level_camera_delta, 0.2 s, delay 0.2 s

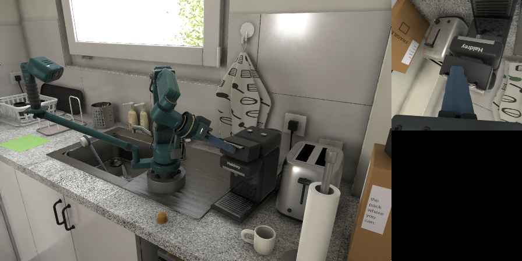R 100 330 707, 81 54 23, -43 28 86, 0. Camera 569, 0 36 93, 100 0 0

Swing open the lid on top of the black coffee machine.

R514445519471500526501
